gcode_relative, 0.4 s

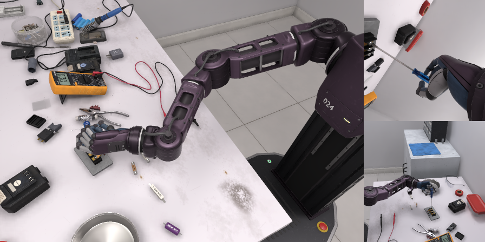R 721 -228 915, 34 -94 -4, 94 34 4, 9, tips 15 24 90, 15 55 91, 6 36 61, -9 34 53, -19 34 48. Camera 732 208 1437, -34 -54 -77, -88 46 7

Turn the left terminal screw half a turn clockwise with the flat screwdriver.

G91 G1 X-1.3 Y-0.8 Z-0.9 A2.2 B0.9 C14.8 S8.7
M100 (middle) -0.5 0.0 1.2
M100 (ring) 0.0 0.2 1.2
M100 (little) -0.4 -0.1 1.0
